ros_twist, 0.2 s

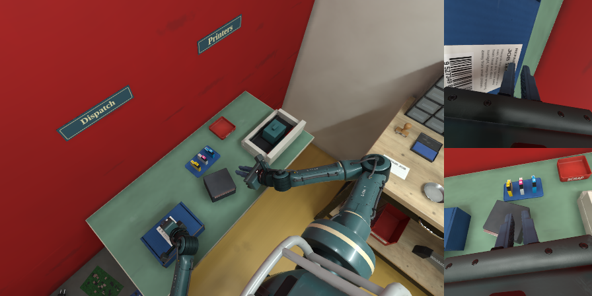R 455 -319 192, 81 9 -58, 11 -99 1, 14. L 544 33 100, 75 -1 -66, 66 0 75, 11. Base. Camera 192 82 1141, 35 -39 -85, -73 -68 0

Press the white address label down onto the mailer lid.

right_twist: {linear: {x: 0.000, y: 0.000, z: 0.000}, angular: {x: 0.00, y: 0.00, z: 0.00}}
right_gripper: {position: 0.014}
left_twist: {linear: {x: 0.000, y: 0.000, z: 0.000}, angular: {x: 0.00, y: 0.00, z: 0.00}}
left_gripper: {position: 0.012}
cmd_vel: {linear: {x: 0.000, y: 0.000}, angular: {z: 0.00}}
